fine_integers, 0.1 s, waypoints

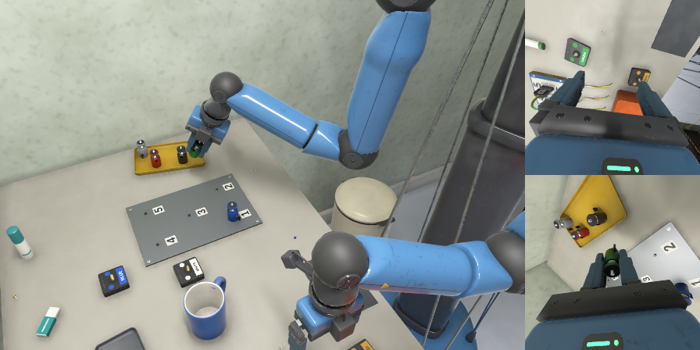R 250 -613 113, 17 -40 -90, -48 76 -43, 27. L 457 -59 133, 0 0 -100, -95 32 0, 94. Base. Camera 779 92 834, -54 -49 -69, -67 75 0
25036,-61347,11318,-8042,28940,-6853,2656,45710,-5943,13280,18259,-25551,80,9400,0,0,0

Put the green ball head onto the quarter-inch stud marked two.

25244,-59368,11011,-13329,27797,-6303,41,45664,-5979,13341,18259,-25552,87,9400,40,1,-9
